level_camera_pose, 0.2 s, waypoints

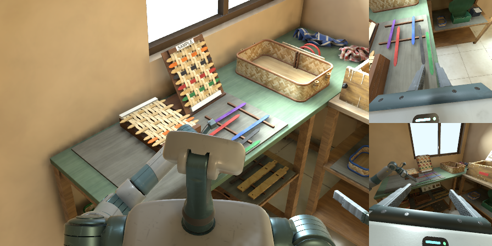R 480 922 905, -35 25 90, 93 20 31, 128. L 130 1124 1294, 48 74 47, 70 0 -72, 34. Base. Camera 2030, 0 60 80, 100 1 0
R620730476465525590593520531128 L532781573548574547570500428034 B500500500

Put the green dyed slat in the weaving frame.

R620730476465525590593519531128 L534786576
